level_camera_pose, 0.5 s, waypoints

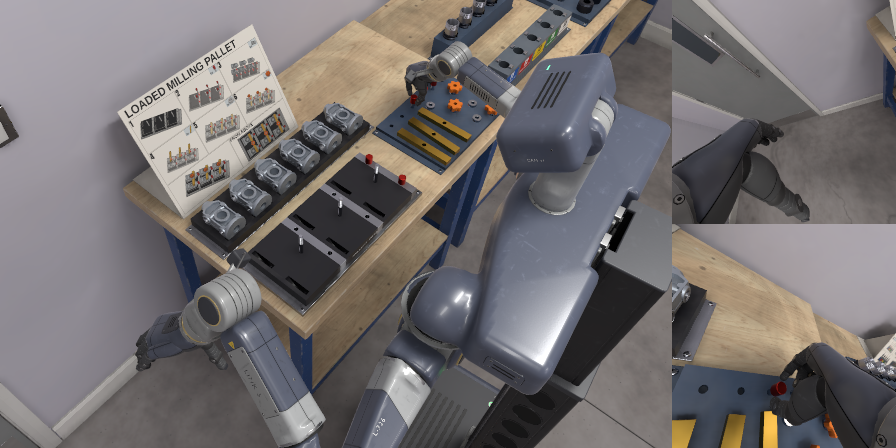R 256 1175 1299, 0 100 0, -43 0 90, 15, tips 15 25 124, 15 68 125, 7 44 74, -10 40 66, -22 39 60. L -211 943 414, 7 99 -13, 97 -10 -24, 96, tips 15 12 123, 21 -106 124, 4 -106 125, -13 -107 122, -28 -104 102. Base. Camera 1215, 3 81 59, 100 -3 0
R564794575500600500457500590015t500500500i500500500m500500500r500500500l500500500 L447736353507599487597490476096t500500500i500500500m500500500r500500500l500500500 B500500500

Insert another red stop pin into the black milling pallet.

R564795575500600500457500590003t500509500i500491500
